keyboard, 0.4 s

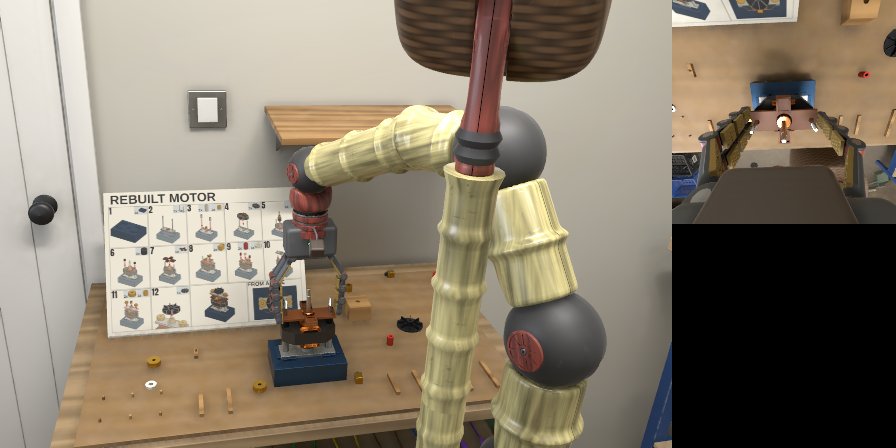R -24 626 1054, 1 100 -1, 97 -1 22, 101. Base. Camera 766, 2 39 92, 100 -5 0

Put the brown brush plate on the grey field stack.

> f8 x10
